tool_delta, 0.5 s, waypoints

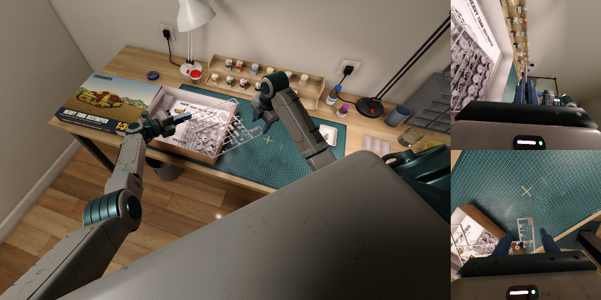R 136 659 528, -8 100 3, 55 7 -83, 58. L -151 655 574, 82 15 56, 16 -99 3, 4. Camera 828, 0 85 53, 100 0 0

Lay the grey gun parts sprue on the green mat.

R497500534500500500500 L500500500500500500496
